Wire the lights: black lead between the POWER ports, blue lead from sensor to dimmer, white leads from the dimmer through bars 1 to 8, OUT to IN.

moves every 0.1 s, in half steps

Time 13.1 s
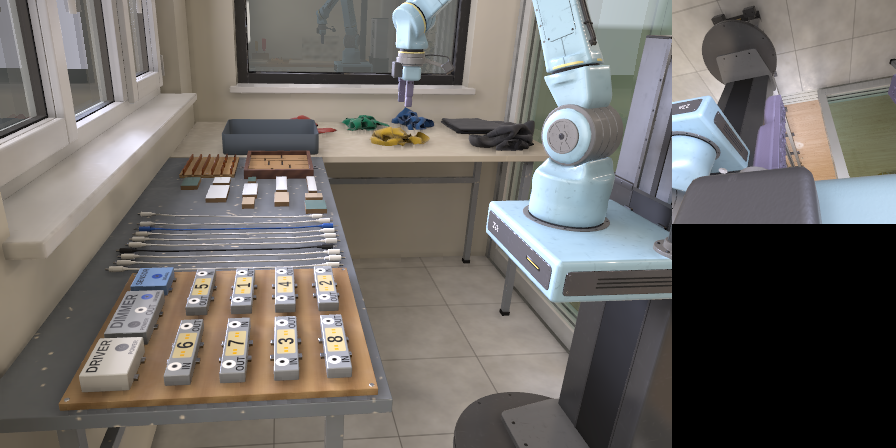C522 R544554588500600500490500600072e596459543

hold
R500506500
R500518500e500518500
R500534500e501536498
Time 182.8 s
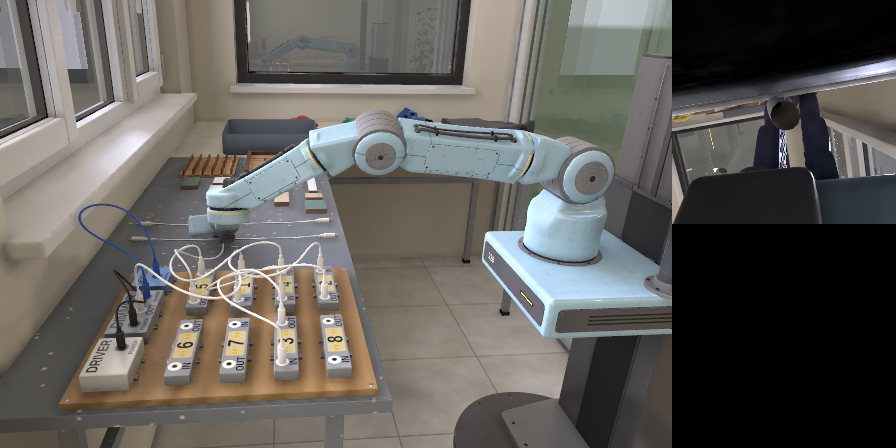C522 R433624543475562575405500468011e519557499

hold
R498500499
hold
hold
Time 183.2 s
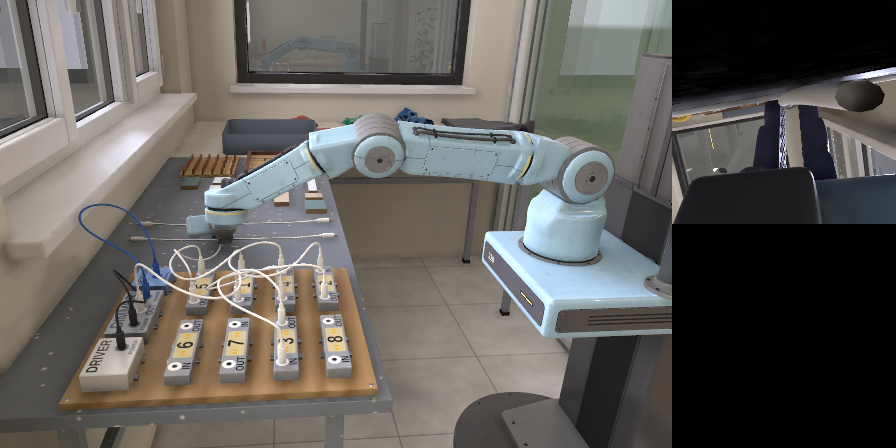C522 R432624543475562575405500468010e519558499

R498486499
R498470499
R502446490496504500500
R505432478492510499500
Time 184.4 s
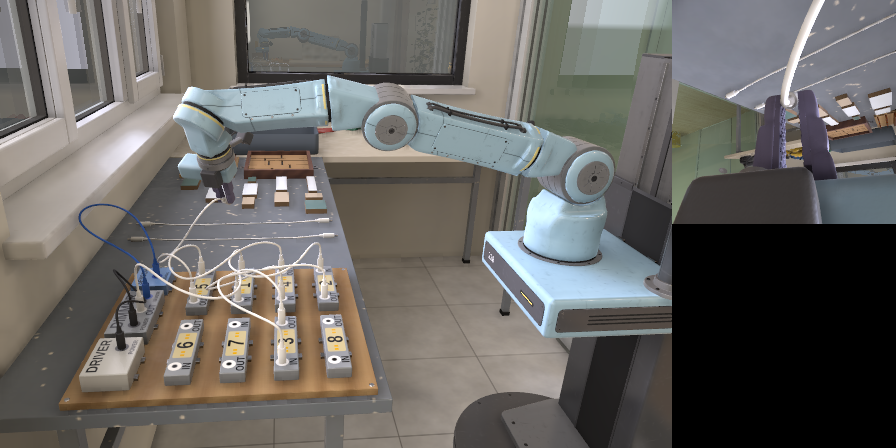C522 R447588503510593535405499531010e522544494

R519462384461552516500
R504470382462552519500
R490478381465552522500
R477480380467552527500
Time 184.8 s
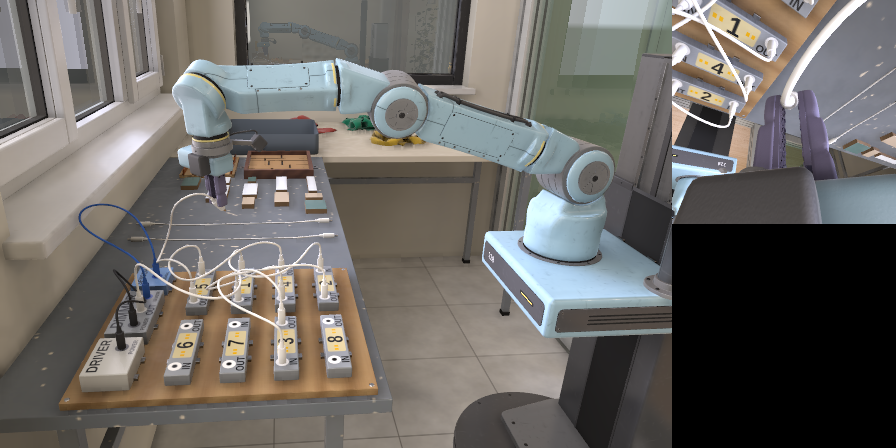C522 R447582477503600505425499566010e525538490

R471484379470552531500
R468488380472550531500
R475492385475548533500
R488496399482544533500
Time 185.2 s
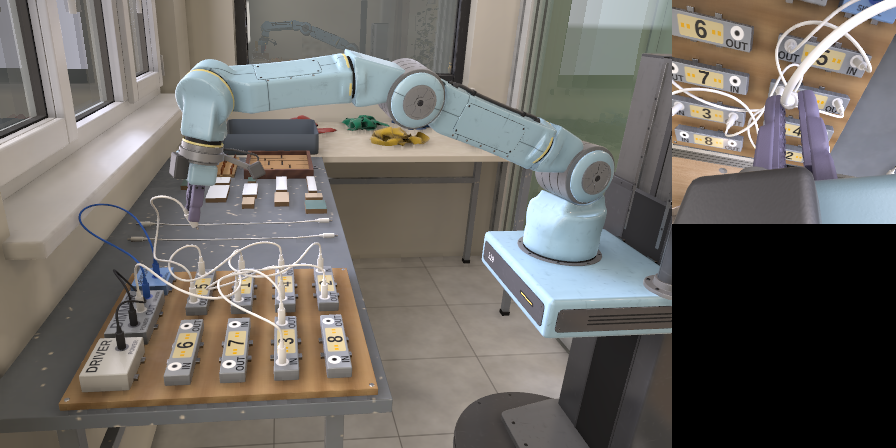C522 R442580452478597489454500589010e530532481

R499496410486542533500
R502498408488544534500
R503500401491548537500
R505500396495544537500
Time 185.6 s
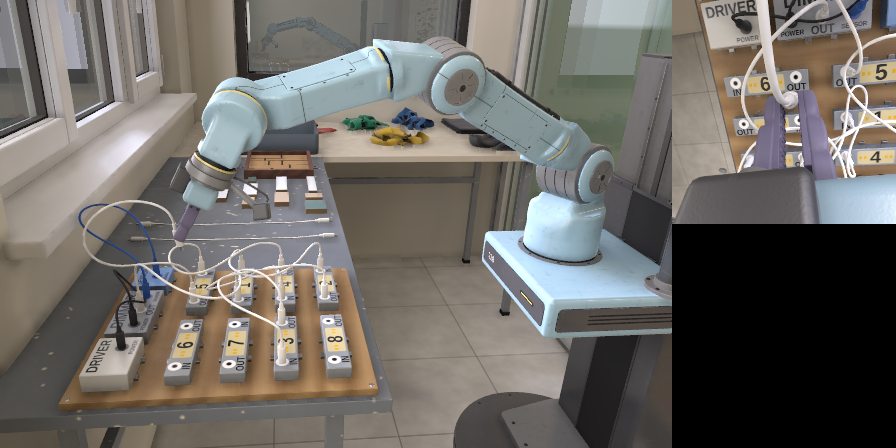C522 R442579431451587493486500599010e541523466

R506506394497538533500
R506524398499528523500
R508542410499516513500
R505564437500506506500
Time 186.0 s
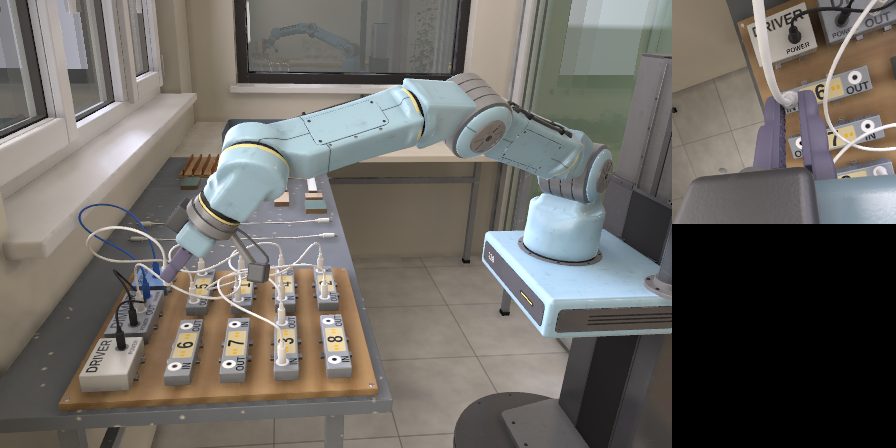C522 R444586410438578502504500600010e547535448

R503578467
R500582489
R502584496
R501566498
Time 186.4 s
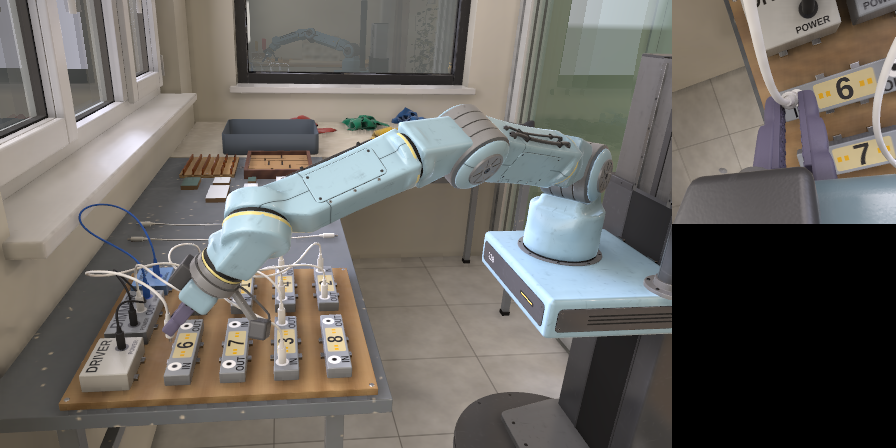C522 R444604408438578502503500600010e546545444

R500542500
R499522502
hold
hold
hold
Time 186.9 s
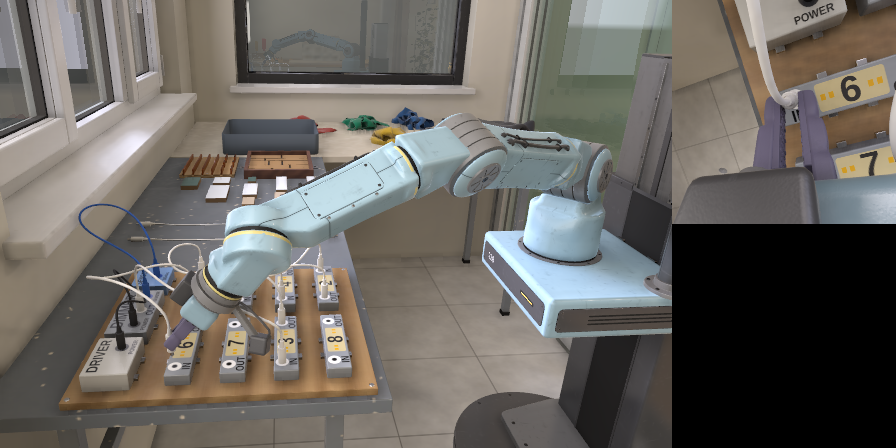C522 R444608408437578502503500600010e546548443

R502506501
R502514501
R503520499
R500522500
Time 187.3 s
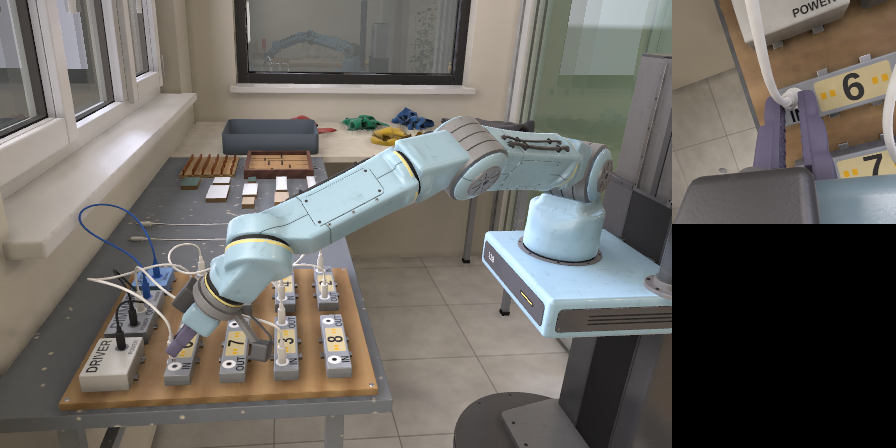C522 R444611408438578502503500600010e546549443

R500522500
R500522500
R500522500
R500528500
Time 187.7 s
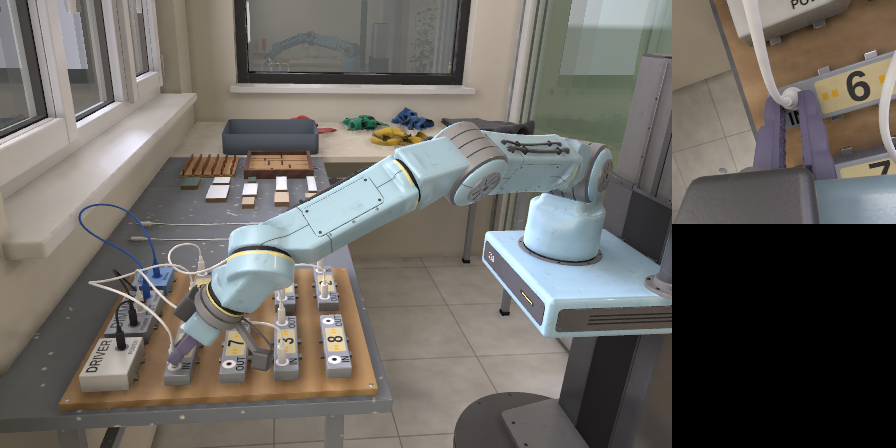C522 R444614408437577502503500600010e546551442

R500530500
R500530500499502497500
R500532500
hold
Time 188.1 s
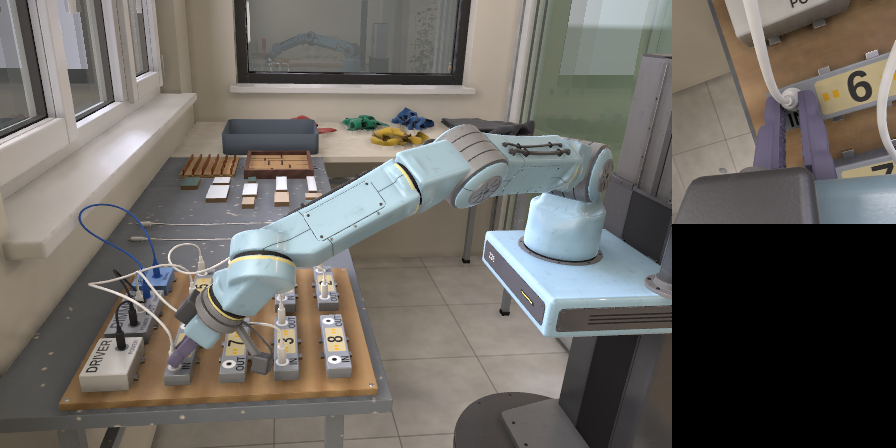C522 R444615408436577502504500600010e546552442

R500518500
R500506500
R500502500
hold
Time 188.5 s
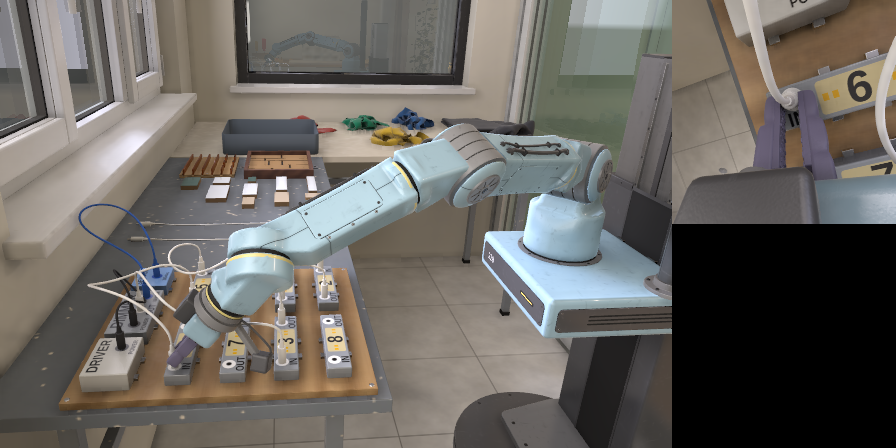C522 R444615408437578502504500600010e546552442

hold
hold
R500502500501500498511
R501502498
hold
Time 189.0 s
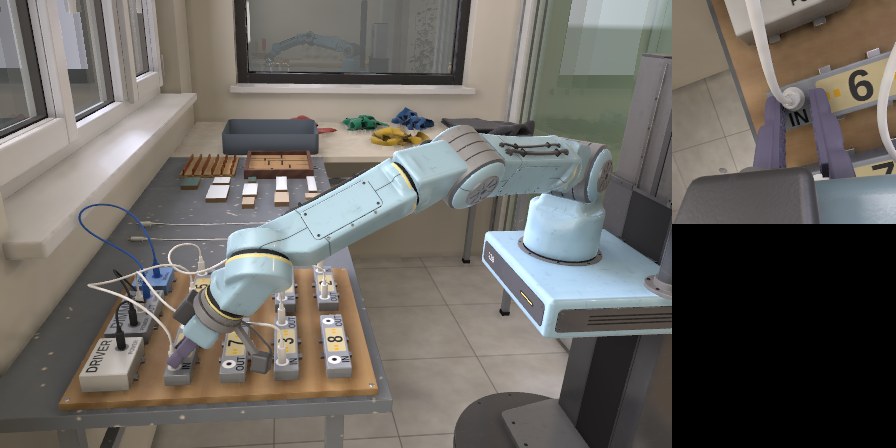C522 R444615408438578503504500600022e545553442

hold
hold
R501498498
R504490495
R509476495
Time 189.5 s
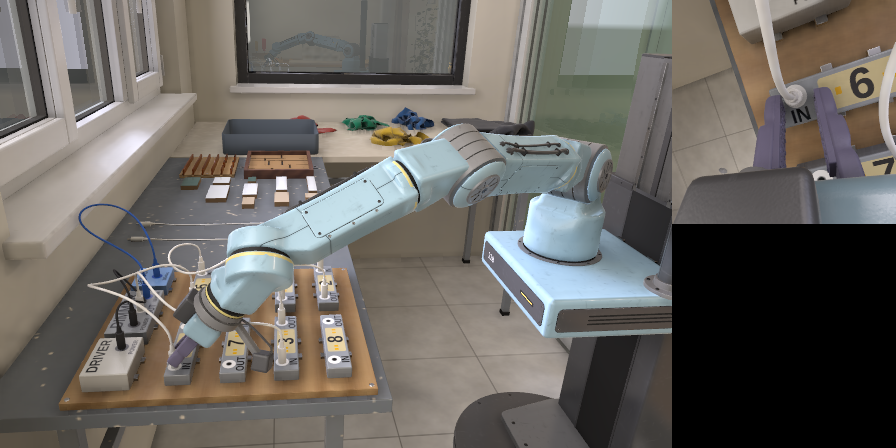C522 R445613407438578502504500600021e546552442

R512452497
R515426500
R518416514500500496500
R522426535499498487500
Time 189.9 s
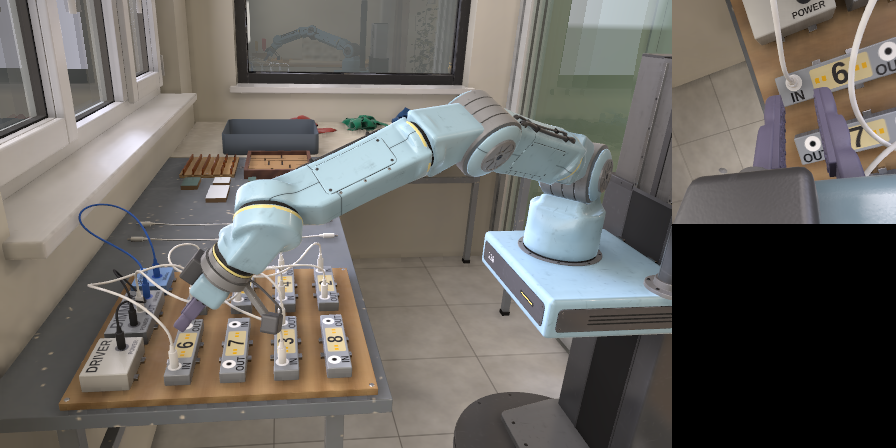C522 R449598409440580502504500600021e549540443

R527450564499498476500e506422537
R535476591499498467500
R538494610499496461500
R542502617498496458500
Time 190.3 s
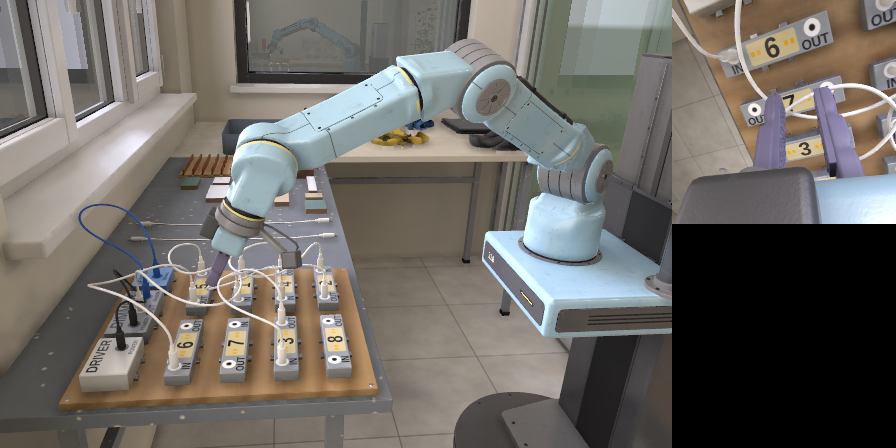C522 R456593429461592500501500600021e549523454

R543504618499496456500
R545504619501496457500
R543502620501496457500
R545502621501496457500
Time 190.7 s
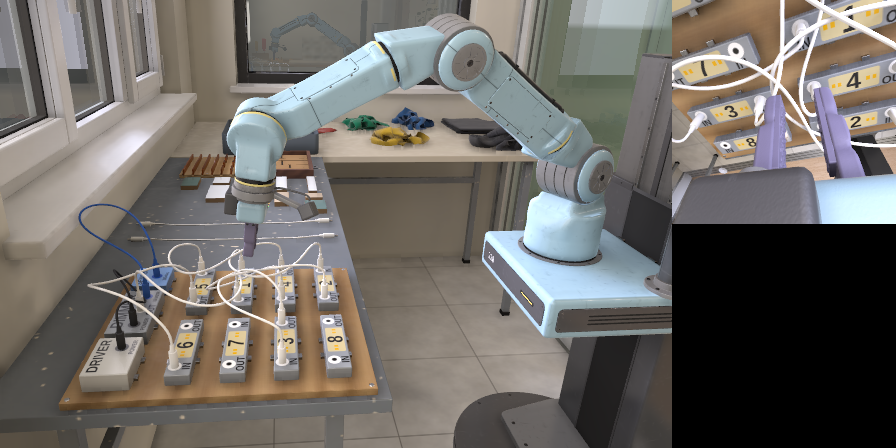C522 R466593455492600500499500600021e544514471

R545502621502496455500
R543502618502496455500
R543504620502496455500
R542506622501498457500
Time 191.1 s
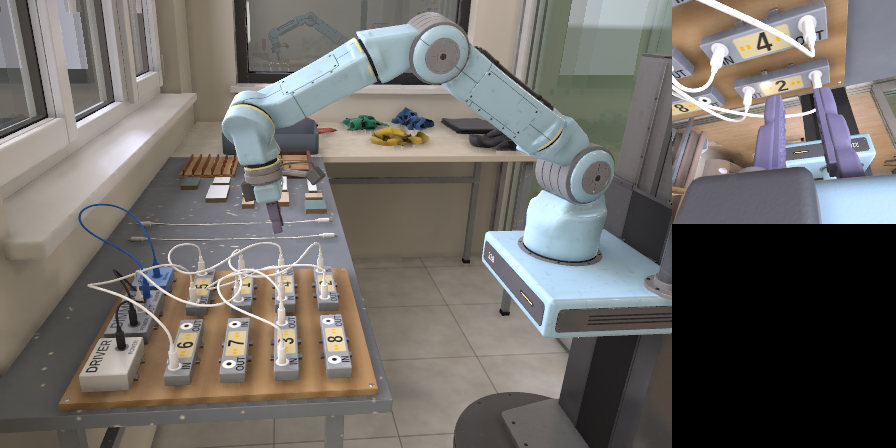C522 R475594481524597501496500600021e539514485

R543510620503498458500
R543518620503496458500
R542524617503496458500
R540524617503496458500
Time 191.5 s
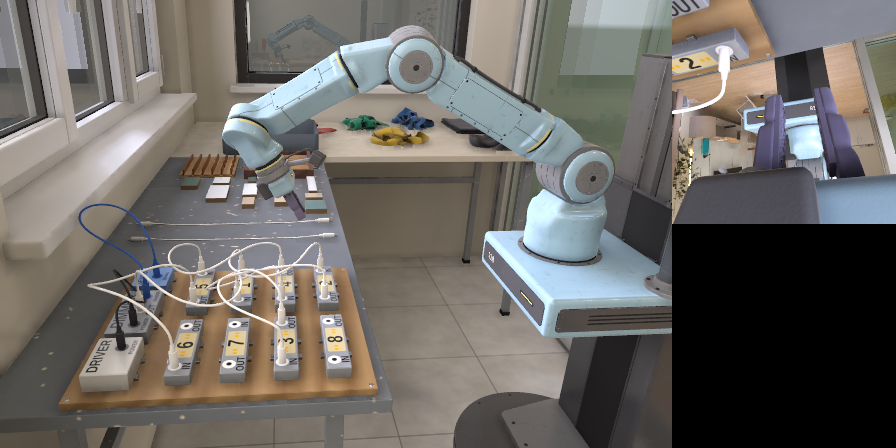C522 R483597503549587503494501600021e532519498

R541524619503496456500
R541522619504496458500
R539526608505496463500
R534532595504496465500
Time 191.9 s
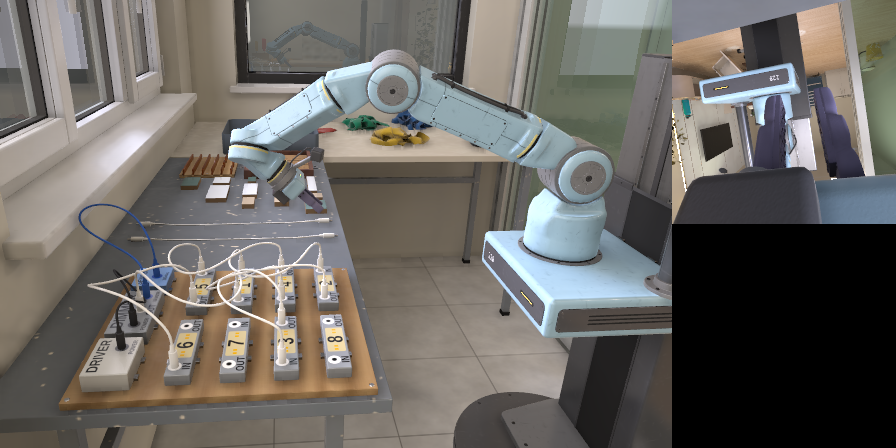C522 R493603531575565507491500600021e526530510

R525544575503498473500
R515556546503498484500
R509554521501498492500
R502544505
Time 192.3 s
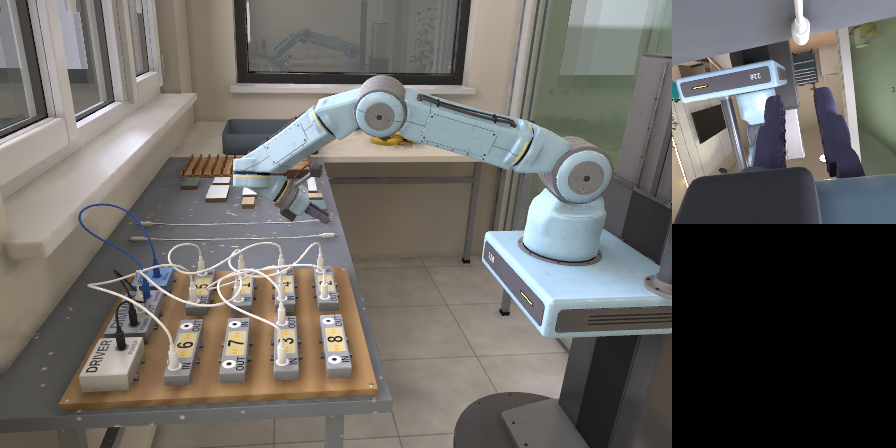C522 R496614540582556509490500599021e521543516

R500526500
hold
R500502500
hold
R500500500
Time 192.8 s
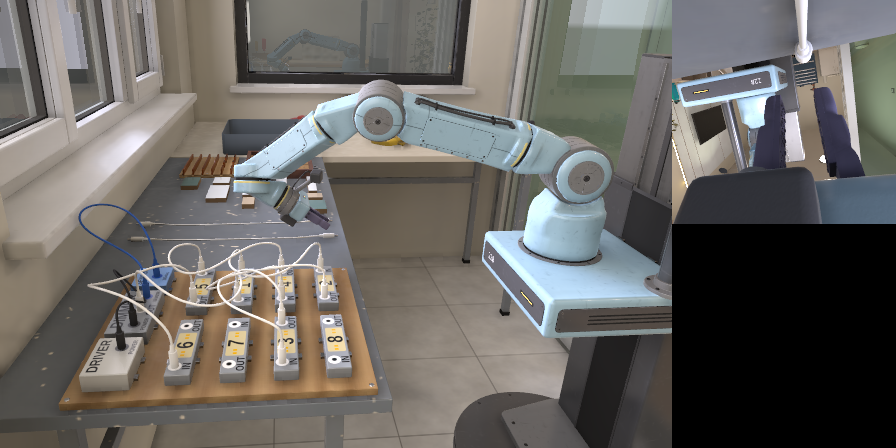C522 R496616540582556509489500599021e521545517

R499506502
R500516504
R503524508499500502500
R503528508
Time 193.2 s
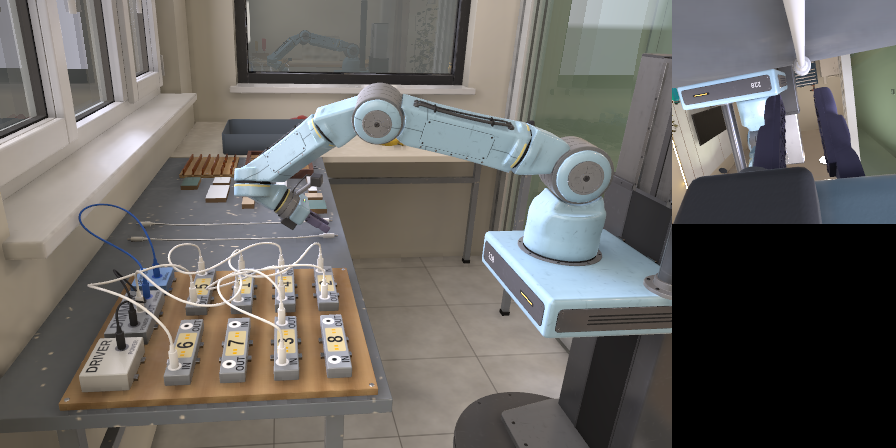C522 R496619541582557509489500599021e520547517

R504528506
R502522505
R502512505500502500479
R501504507
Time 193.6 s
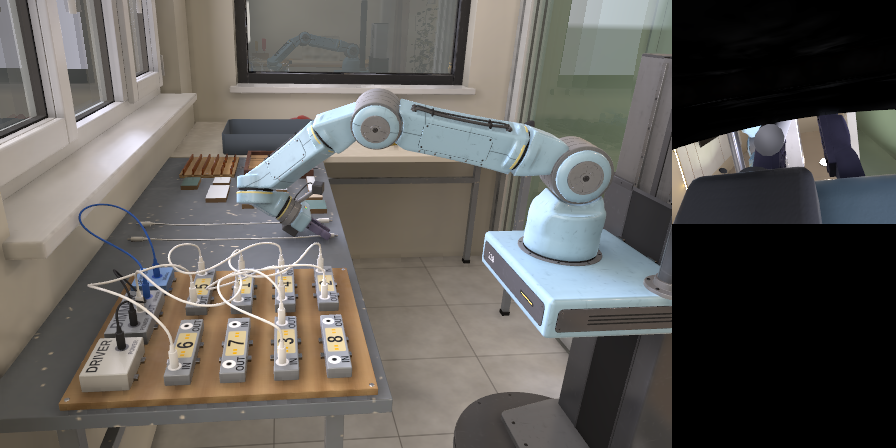C522 R497624542582557508490500600019e520550519

R500502506
R500500506
hold
hold
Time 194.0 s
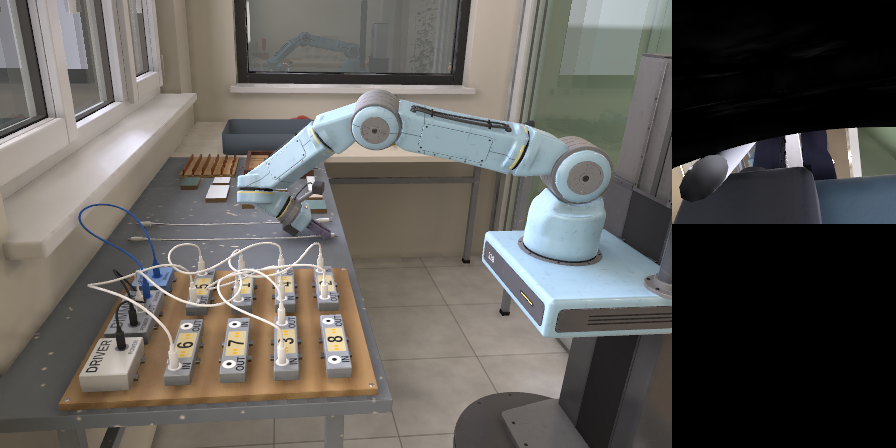C522 R497624543582557508490500600010e520550519

hold
R504488502
R510472502502498501500
R527452503500498504500
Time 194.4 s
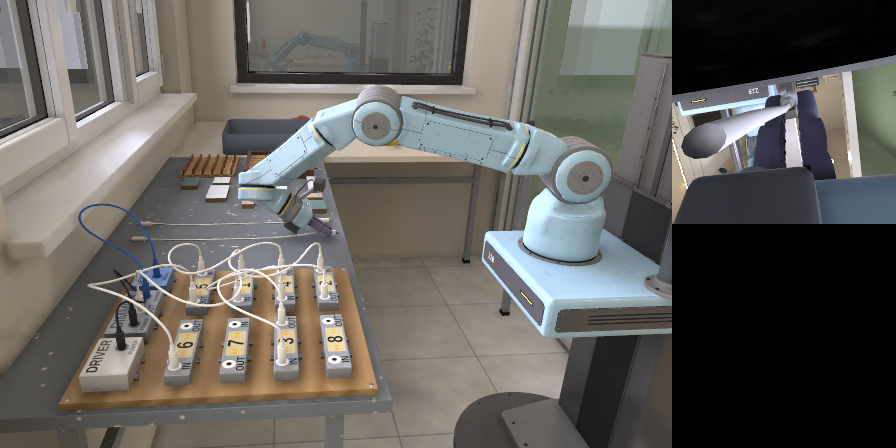C522 R498621544581557509490500599010e521547519

R547438502500500506500e529404484
R567432506500500511500
R579436507499500513500
R590434508497500516500
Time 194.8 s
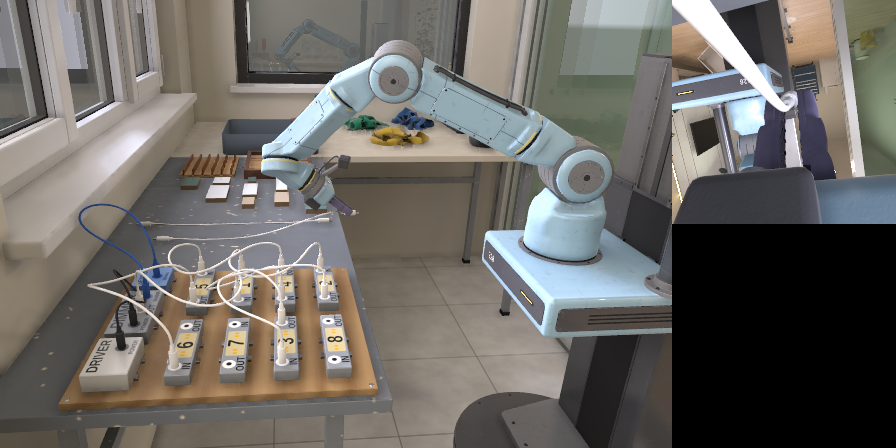C522 R511608545577563508490500599010e529523516

R596430508499500519500
R591432501499500519500
R572438494499502519500
R532444470499504523500
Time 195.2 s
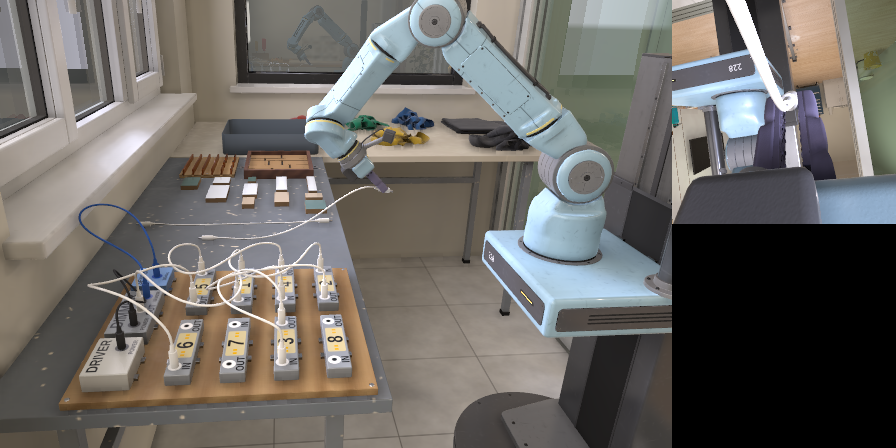C522 R530593545567574507490500600010e548498516

R491450444498508530500
R452458423498510532500
R431462412499512534500
R419466405500512537500
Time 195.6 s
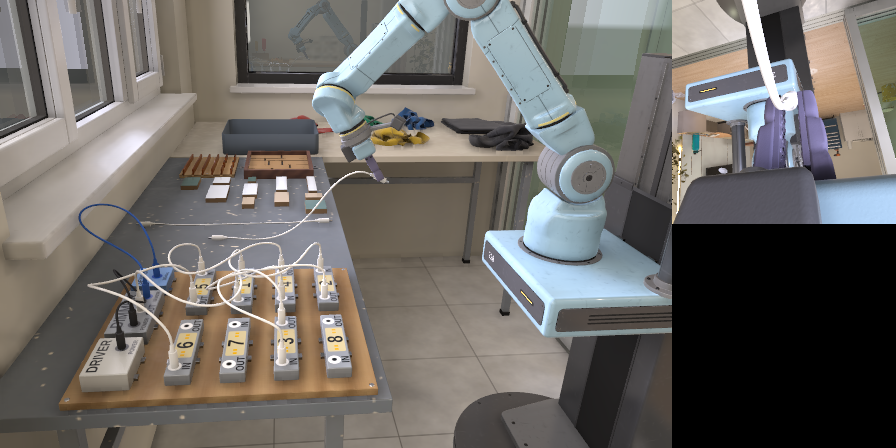C522 R523584530548588502497499600010e559488510

R419466403500512537500
R418472402500514537500
R417482404500514535500
R417490404502514536500
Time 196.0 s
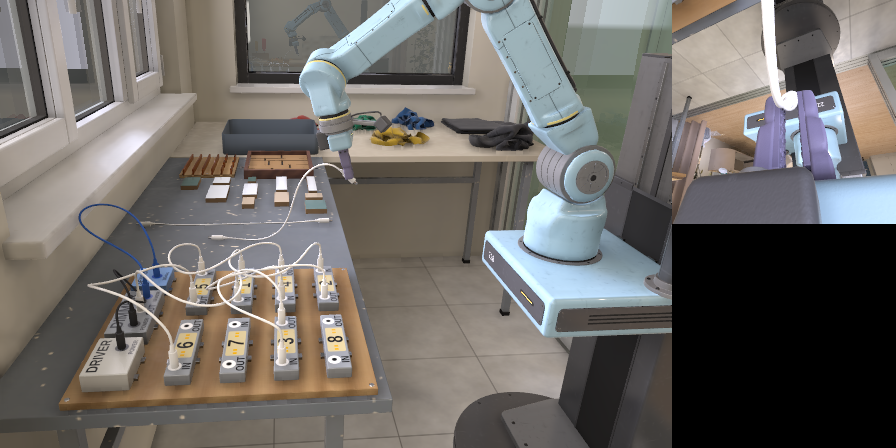C522 R505578509523597499507499600010e563486502

R413498403503514538500
R415504403505512539500
R415508403506512537500
R417516404508514538500
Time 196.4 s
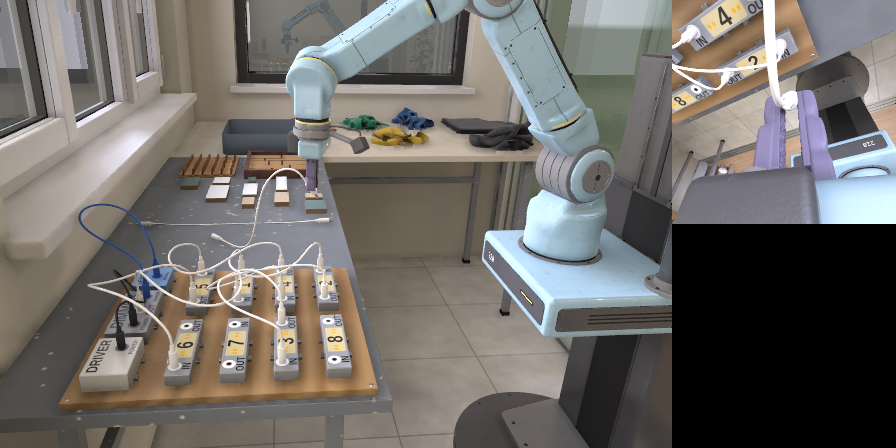C522 R487578487495600502517499598010e561489491

R417528409508514538500
R419536409509512536500
R419540409509512534500
R419540409509512534500
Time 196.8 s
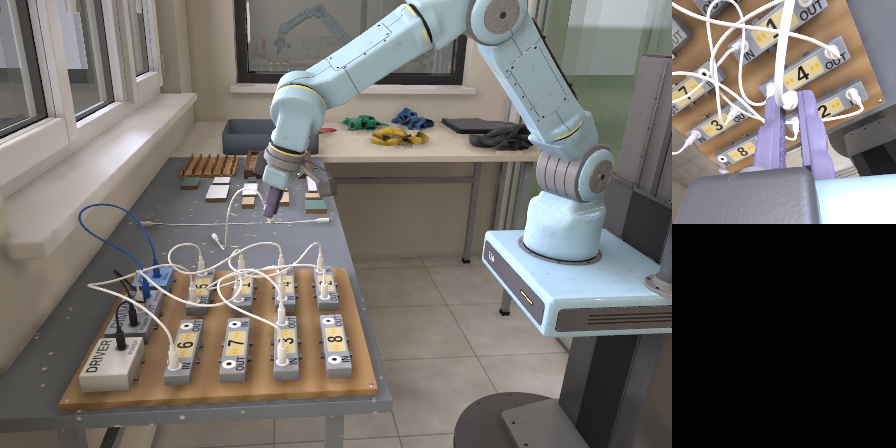C522 R469584467469595509527499596010e556499474

R419538409510512533500
R420534407511510526500
R420534407509508521500
R427536415507506518500
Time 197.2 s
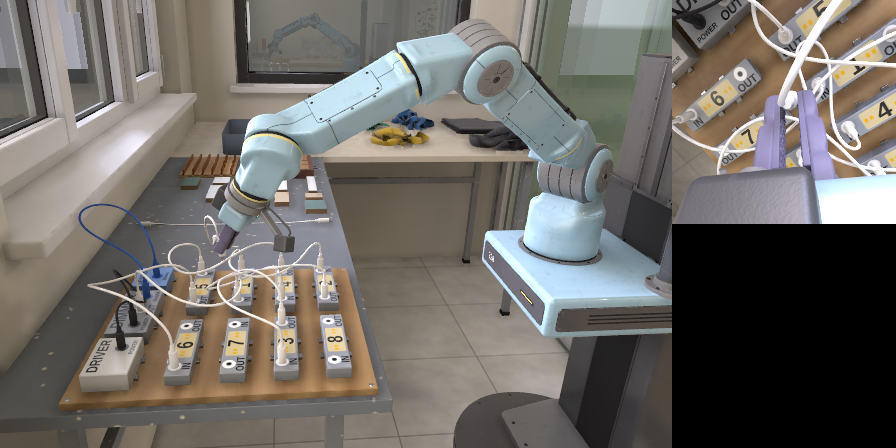C522 R452591446453586518535499594010e550520456

R436542425506504516500
R455554448504502510500
R472566473502502505500
R487556490
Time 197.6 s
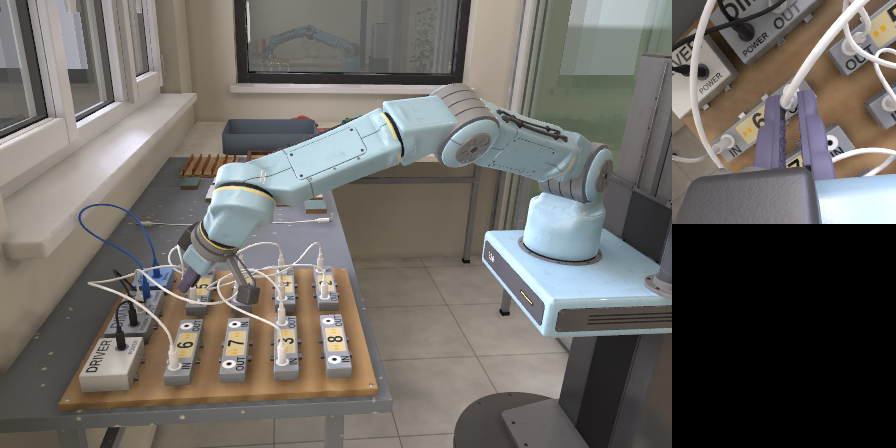C522 R442602434446581522538500593010e543540449

R495540496
R499522502
R499510502
hold
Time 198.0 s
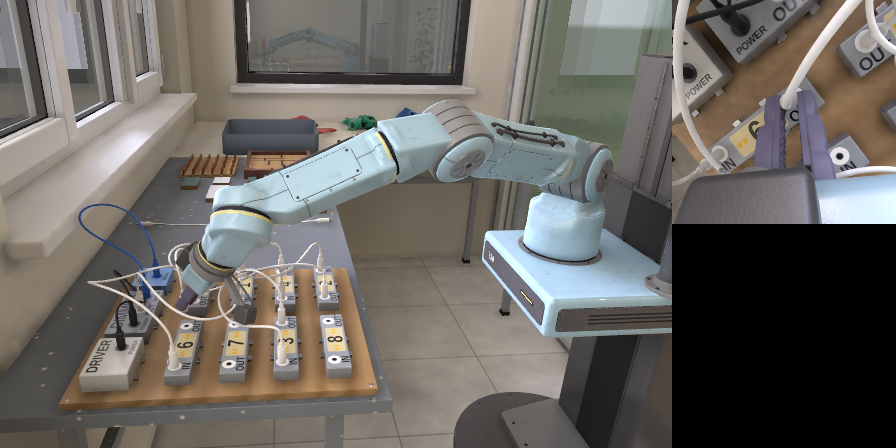C522 R441608434446581522538500593010e542544449

hold
R502506501
R503514499
R501522498
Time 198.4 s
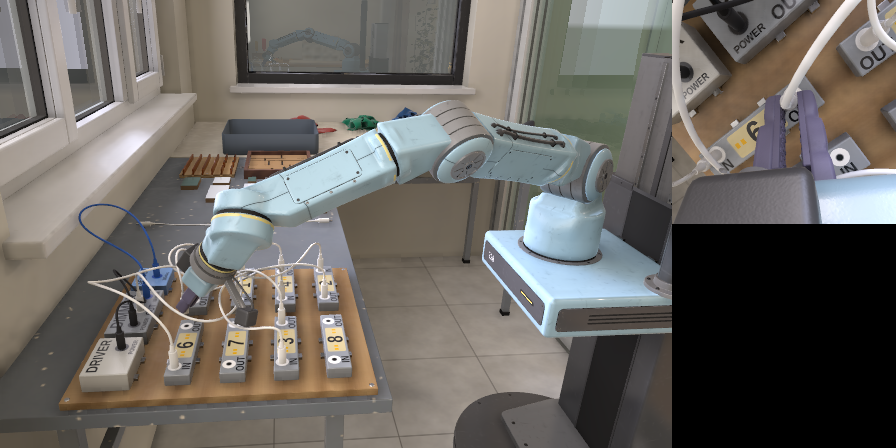C522 R441609434446581522537500593010e542545449

R500524500499500502500
R502524501
R502522501
R500522500
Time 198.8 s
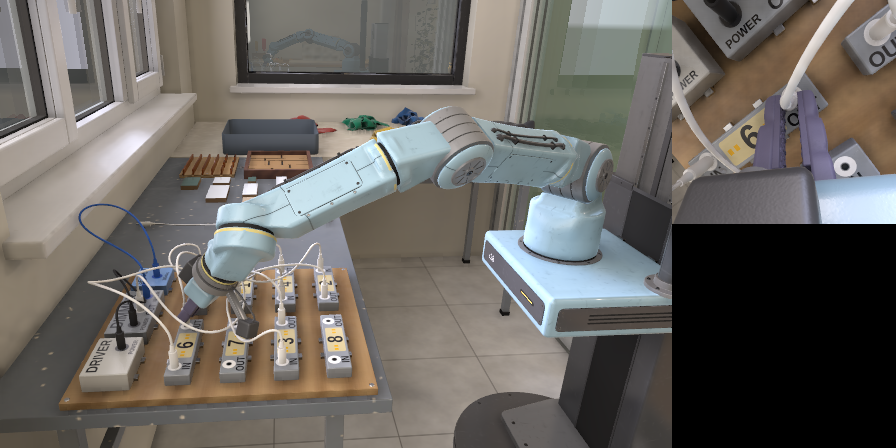C522 R441613434445581522537500593010e542547448

R500528500
R500532500
R500538500
hold
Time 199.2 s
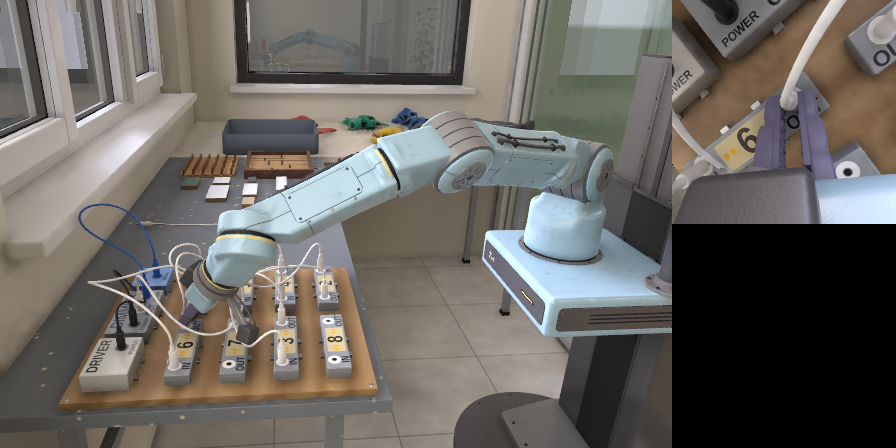C522 R441615434444580522537500593010e542548447

hold
R502518501
R500506500
R500502500500500496500
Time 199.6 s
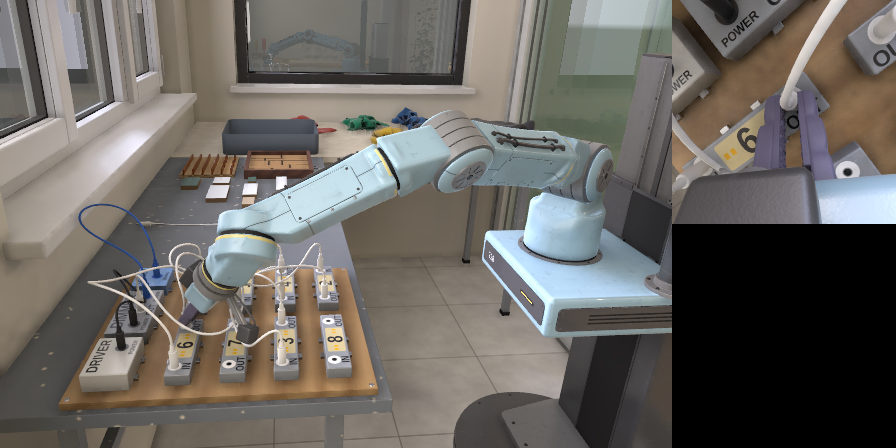C522 R441615434445580522537500593010e542548448

hold
hold
R502502501500500500511
R501502498
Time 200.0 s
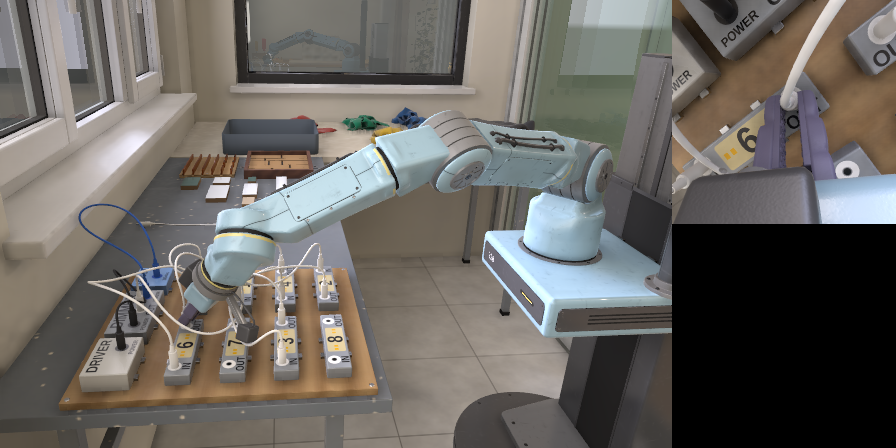C522 R441615434445581522537500593013e542548448

hold
hold
hold
R499498497
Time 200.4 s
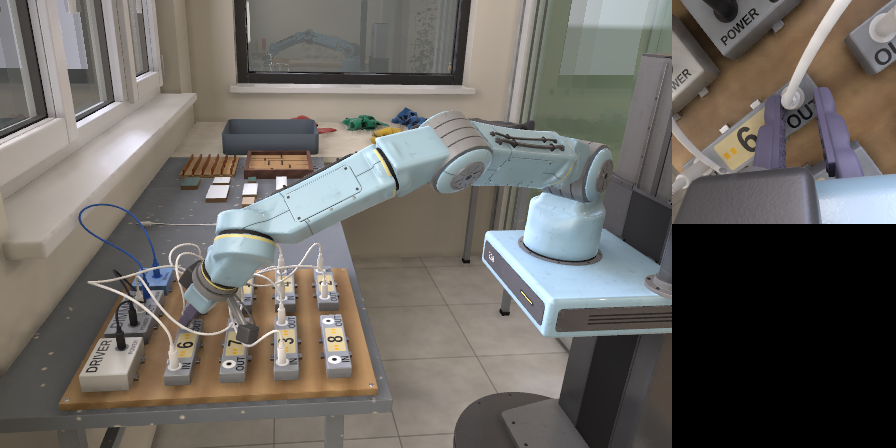C522 R441615433445581522537500593021e542548448

R500494496
R504482495
R509462493
R511434494
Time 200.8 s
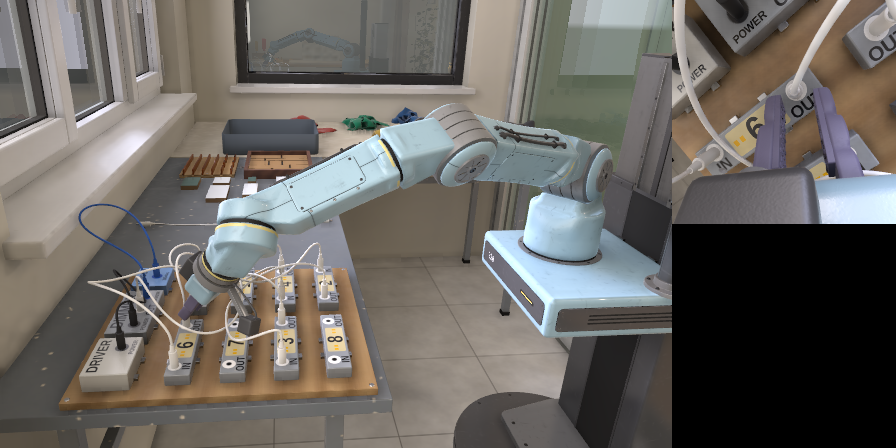C522 R442609432445581522537500593021e543545447

R512414497499496497505
R509420510496486490500
R504438528494476482500
R499466548494464474500
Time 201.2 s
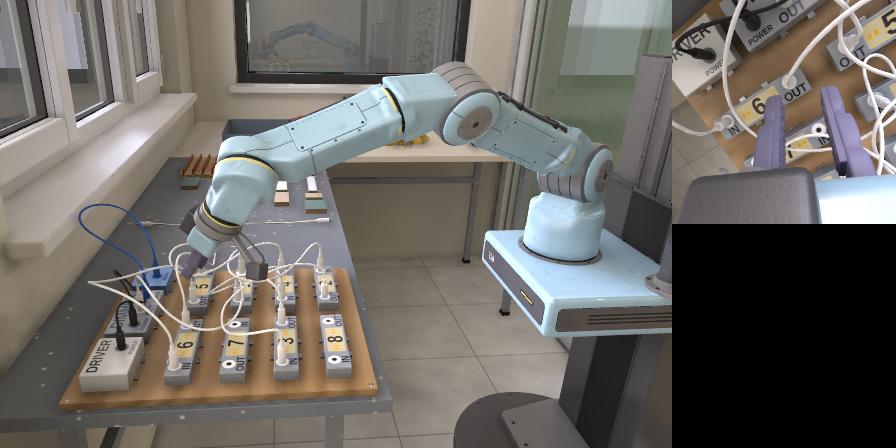C522 R444594436451586513524500597026e544531454

R502490557494456467500
R501500565496450464500
R502502568498446462500
R500502567502448464500
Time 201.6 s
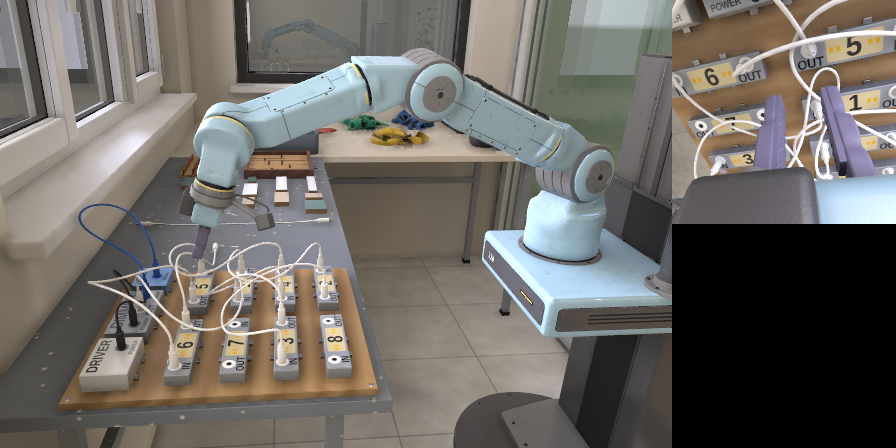C522 R444593450475597497487500599026e535527473

R501504570507448464500
R507504570510450465500
R512502568511452468500
R522500572516452468500
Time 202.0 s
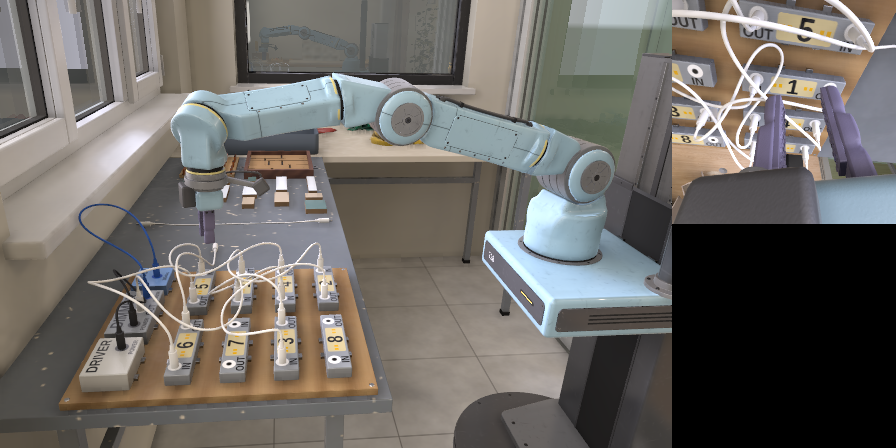C522 R446593465500600500451500587026e526540484

R531502580520450467500
R535500582524446469500
R530500584527446472500
R518504581530446476500
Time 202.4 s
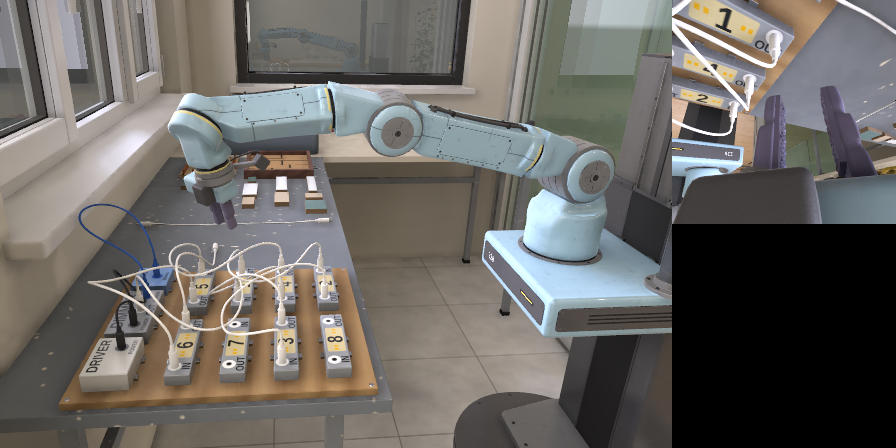C522 R452594481516597519424500565026e523545488

R506508578531448478500
R492516577534448482500
R478518573537446485500
R463520571538448488500
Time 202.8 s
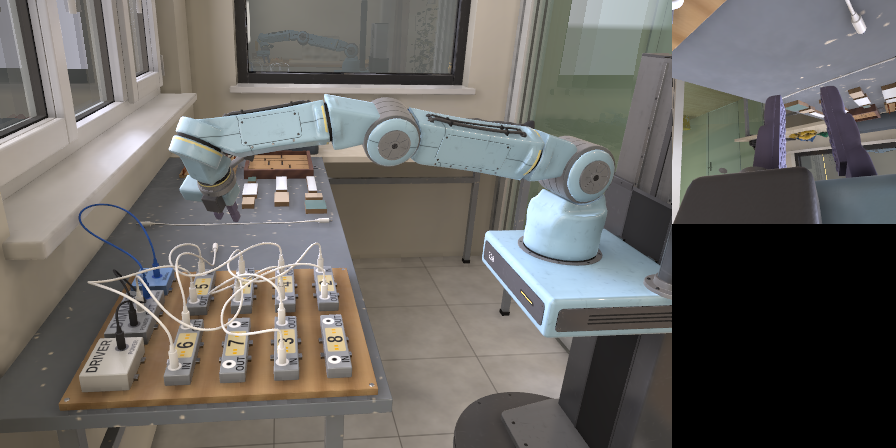C522 R449597500514584553403500526026e522549487

R453520569538448492500
R458520565534452497500
R471512553529460499500
R479512550525462502500
